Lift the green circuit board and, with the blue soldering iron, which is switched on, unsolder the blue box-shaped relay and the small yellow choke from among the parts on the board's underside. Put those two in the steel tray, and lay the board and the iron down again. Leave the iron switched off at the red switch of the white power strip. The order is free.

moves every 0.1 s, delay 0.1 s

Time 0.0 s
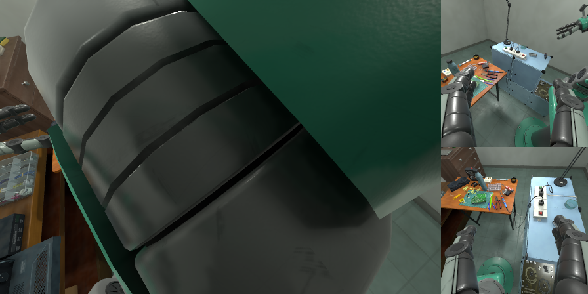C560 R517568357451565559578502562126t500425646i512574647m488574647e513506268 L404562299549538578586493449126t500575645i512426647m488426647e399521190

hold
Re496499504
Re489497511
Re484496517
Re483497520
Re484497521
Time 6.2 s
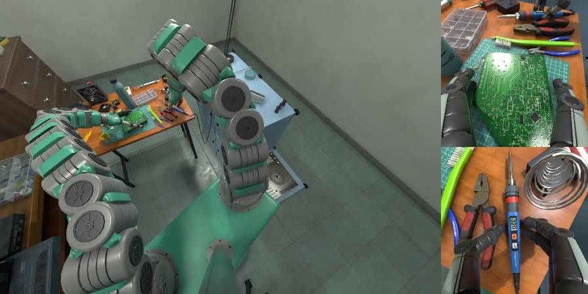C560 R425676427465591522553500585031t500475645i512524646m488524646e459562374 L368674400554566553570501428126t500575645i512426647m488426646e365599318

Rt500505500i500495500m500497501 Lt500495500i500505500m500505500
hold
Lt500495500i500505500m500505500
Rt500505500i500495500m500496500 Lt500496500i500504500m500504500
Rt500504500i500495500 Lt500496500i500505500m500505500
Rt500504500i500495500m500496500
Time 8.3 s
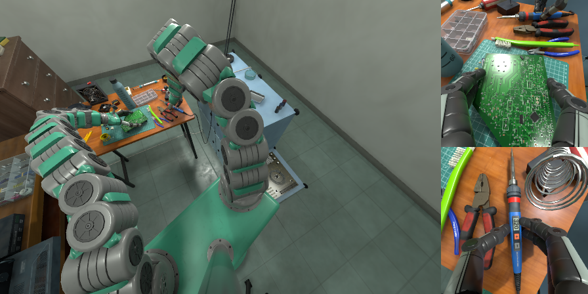C560 R425675427464591522553500585015t500485645i512515646m488519646e459561373 L369673400554565553570501428102t500561646i512444647m488441646e365597318

R504477495t500505498m500497499e501485485 L503467495498499498500
R504477491500499500500t500505498i500497499m500497499 L502466494496497495500
R504477487t500497502i500503502m500502501 L500473494494494491500
R505476486t500500502i500499502m500498501 L499484494491493488500
R506477485t500500502 L498489494490492486500
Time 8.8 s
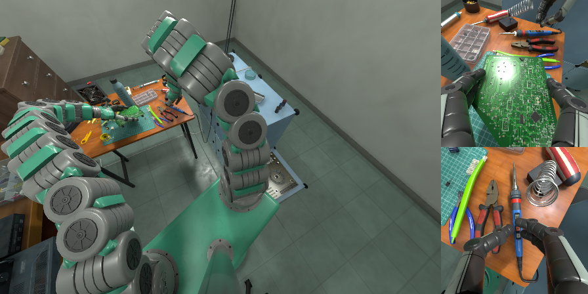C560 R427663422464590522552500585007t500489644i512510646m488518646e460552364 L370659397556564552574490433102t500561646i512444647m488442646e364587314

R506480486t500503501i500496501m500496501 L498490494491491486500
R504484490t500504500i500495500m500496500 L498491493491491485500
R502491494t500505500m500495500 L498493495493494489500
Rm500495500
Rm500495500
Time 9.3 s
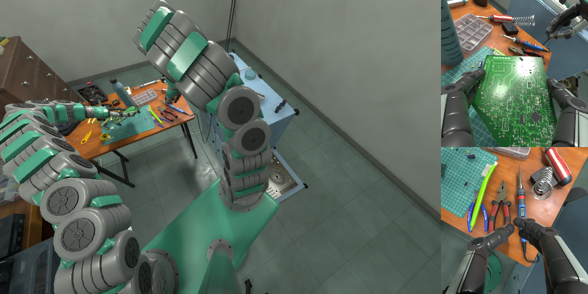C560 R429655417464591522552500585000t500493645i512505647m488513646e461546358 L369654394563558551576464447102t500561646i512444647m488442646e360588312

Rm500495500
R500500500m500495500 L500500500500500500500
Rm500495500
Rt500510495i500491496m500493497
Rt500520489i500484492m500487493
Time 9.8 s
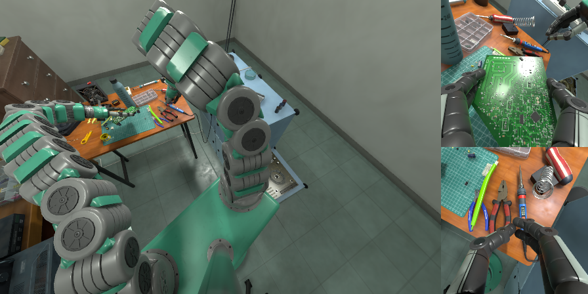C560 R429655417464591522552500585000t500494646i512505647m488506647e461546358 L369654394563558551576464447102t500561646i512444647m488442646e360588313

Rt500522487i500482491m500485492
Rt500516491i500486493m500489494
Rt500508495i500492496m500495497
Rt500502498i500497498m500500499
Rt500498500i500501500m500503501
hold
R500501501t500499500m500502501 L500499499499499499500
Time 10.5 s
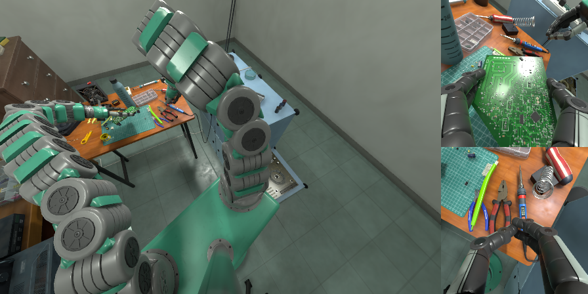C560 R429655417464591522552500585000t500497644i512504646m488506646e461546358 L369654394563558551576464447102t500561646i512444647m488442646e360588313

R499505504499500499500t500493501i500506501m500507501 L499497498498498497500
R498509507498500497500t500483501i500516501m500514501 L499495497496496494500
R498510508498500496500t500479501i500520501m500517501 L498494496494494491500
R499511508498500497500i500516500 L498492495492493488500
R498510509498500497500 L498491494491492486500
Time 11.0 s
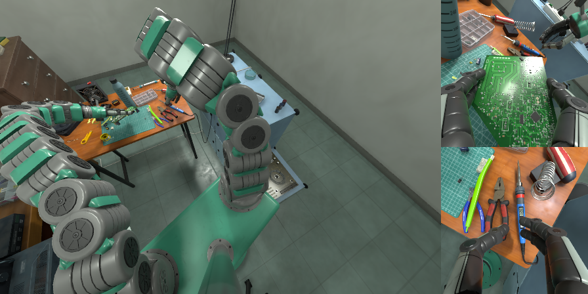C560 R428660420469593519552500585027t500477645i512521647m488521647e458551361 L368652392566555552575450457102t500561646i512444647m488442646e358588311

R498510508498500497500 L499490494491492486500
R499511508498500497500i500501500 L498490494491492486500
R499511508498500497500 L497491493491492487500
R498510507499500498500 L498491494491492486500
R499508506499500498500 L499490494491492486500
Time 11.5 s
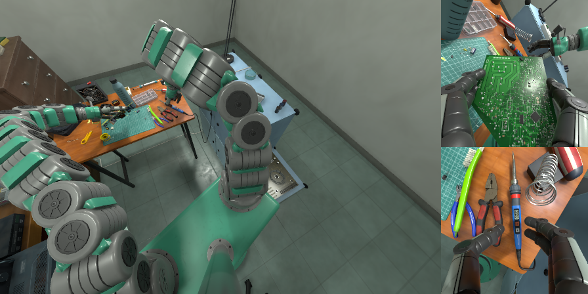C560 R428665424474595515552500586033t500474645i512524647m488524647e457558366 L367646389570546554565427477102t500561646i512444647m488441646e354588307

L498491493491492486500
L498491493491492486500
L498492493491492487500
L499491494491491487500
L498490494491491487500
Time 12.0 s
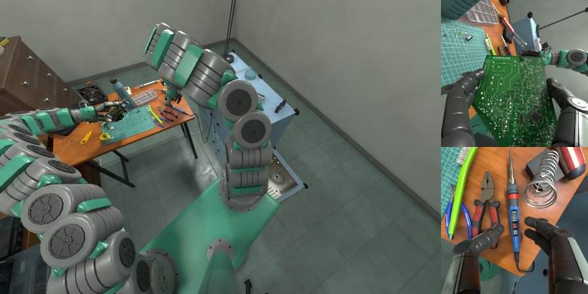C560 R427666425475596515552500586033t500474645i512524647m488524647e457559368 L367642386572538558547412500102t500561646i512444647m488441646e351586302

L498490494491492486500
R500500500 L498490494492492486500
L498490494492492487500
L498490493491492487500
L498492493491492487500
